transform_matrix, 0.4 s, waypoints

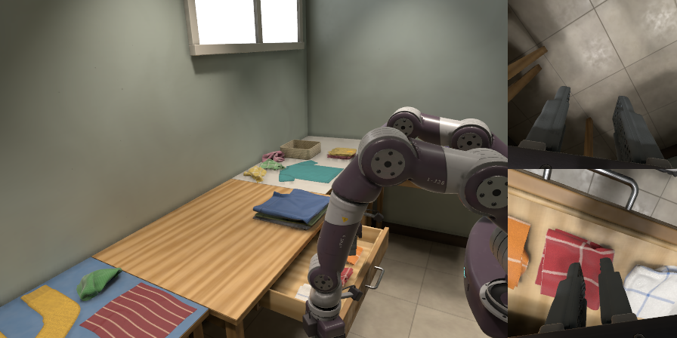R 486 -170 812, 0 0 -100, -50 86 0, 18. L 398 296 827, 0 0 -100, -76 64 0, 46. Base. Camera 173 857 1485, 53 -78 -32, -84 -54 -7
right matrix: -0.864 -0.504 -0.001 0.486 -0.504 0.864 -0.002 -0.170 0.002 -0.001 -1.000 0.812; gripper: 0.018
left matrix: -0.645 -0.764 0.004 0.398 -0.764 0.645 0.001 0.296 -0.003 -0.002 -1.000 0.827; gripper: 0.046
base: 0.000 0.000 0.000

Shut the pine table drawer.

right matrix: -0.864 -0.503 0.004 0.486 -0.503 0.864 -0.002 -0.170 -0.002 -0.004 -1.000 0.812; gripper: 0.021
left matrix: -0.645 -0.764 0.005 0.398 -0.764 0.645 0.000 0.296 -0.003 -0.003 -1.000 0.827
